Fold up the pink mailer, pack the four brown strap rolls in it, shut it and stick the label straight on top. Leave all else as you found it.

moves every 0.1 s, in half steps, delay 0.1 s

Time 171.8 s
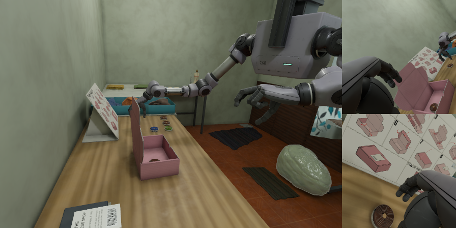C518 R446595536500600500400500501071t515503624i524590625m505590625r489540566l473538559e551543544 L563536390449582526574558465071t515497624i524410625m505410625r489460566l473462559e677546382

R480560496
R487554500
R494548501
R497538499
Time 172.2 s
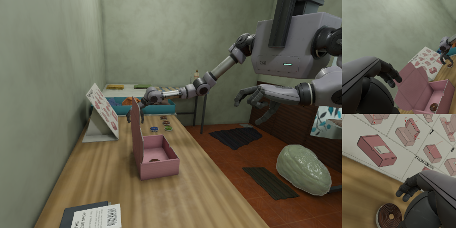C518 R442607535501600500400501501071t515503624i524590625m505590625r489540566l473538559e546540537 L563536390448582526574558465071t515497624i524410625m505410625r489460566l473462559e677546382

R499524498
hold
hold
hold
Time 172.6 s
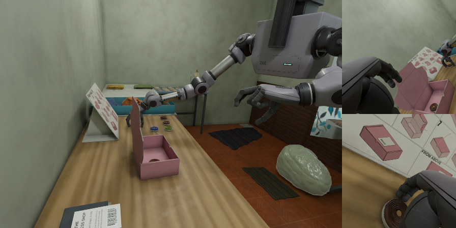C518 R442612535500600500400500501071t515503624i524590625m505590625r489540566l473538559e544539533 L563536390449582526574558465071t515497624i524410625m505410625r489460566l473462559e677546382

Rt500502500i500498500m500498500
Rt500505500i499495500m500495500
Ri499495500
Rt500505500i499495500m500495500
Rt500504500i500495500m500495500
Rt500504500i500495500m500495500
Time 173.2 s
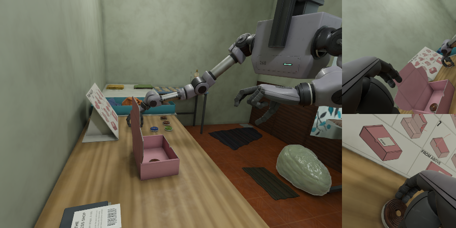C518 R442612535500600500400500501062t515508624i524585625m505585626r489540566l473538559e544539533 L563536390449582526574558465071t515497624i524410625m505410625r489460566l473462559e677546382

Rt500504500i500495500m500495500
Rt500504500i500495500m500495500
Rt500504500i500495500m500495500
Rt500501500i500499500m500499500
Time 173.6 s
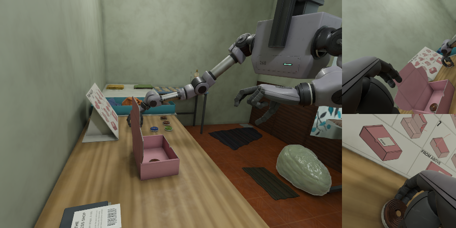C518 R442612535500600500400500501052t515512624i523579625m505579626r489540566l473538559e544539533 L563536390449582526574558465071t515497624i524410625m505410625r489460566l473462559e677546382

Rt500510499i500497500m500497499r500500498l500500499
Rt501518498i500493499m500493498r500500497l500500497
R500492500t501523496i499490498m500490497
R500454500m500489497r500500497
R503416496500498500500t502523496i499488498m500487497r500500497l500500498
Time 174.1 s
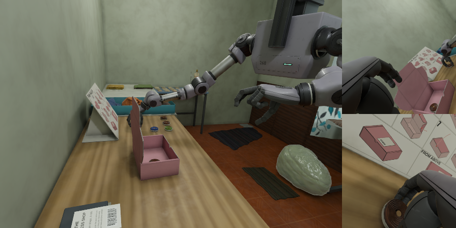C518 R442611535500600500400500501049t515514624i523578625m505578625r489540564l473538557e544539534 L563536390449582526574558465071t515497624i524410625m505410625r489460566l473462559e677546382

R515402480500492500500t502522496l500500498
R528414456500484500500r500500497l500500498
R546444432499476498500l500501498
R555466415499470498500r500501497l500501498
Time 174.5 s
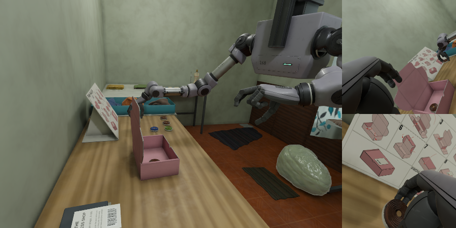C518 R445594531499600501400499496048t515514624i523577625m505578625r489540561l473538555e550543542 L563536390449582526574558465071t515497624i524410625m505410625r489460566l473462559e677546382

R559482408499468498500
R561486405499466498500m500488497r500501498l500501498
R561488408499466498500
R561488405499466498500
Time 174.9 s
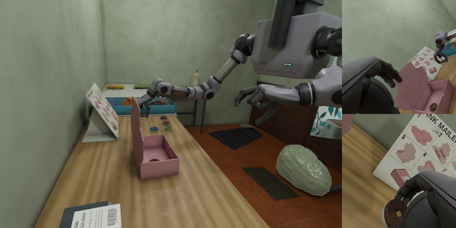C518 R457588513500600501404500473048t515514624i523577625m505578625r488541558l473539552e558549540 L563536390449582526574558465071t515497624i524410625m505410625r489460566l473462559e677546382

R558488402497466499500r500501499l500501499
R555490401499466498500
R546492401499466498500
R539494394499466498500
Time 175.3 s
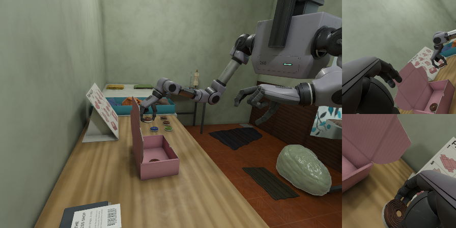C518 R469585493500600501413500451048t515514624i523577625m505578625r488542556l472540551e565554531 L563536390449582526574558465071t515497624i524410625m505410625r489460566l473462559e677546382

R528500394500466500500
R520504391500466500500
R514506389499466498500
R511506391499468498500
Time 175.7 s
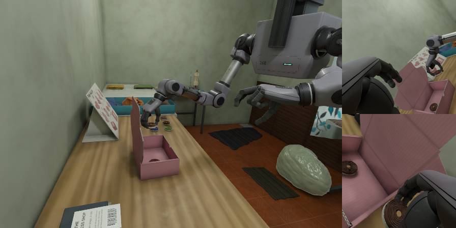C518 R476585470500600501428500430048t515514624i523577625m505578625r488542556l472540551e566554513 L563536390449582526574558465071t515497624i524410625m505410625r489460566l473462559e677546382

R512506388500468500500
R513506397498470501500
R509504434498480501500
hold
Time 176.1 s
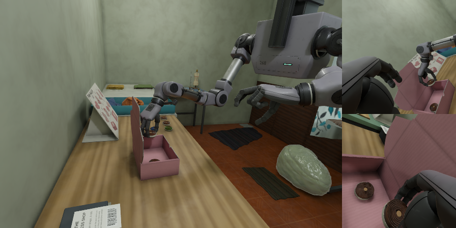C518 R479586447500600500446500416048t515514624i523577625m505578625r488542556l472540551e564548497 L563536390448582526574558465071t515497624i524410625m505410625r489460566l473462559e677546382

hold
hold
Rt503523496r500501499
hold
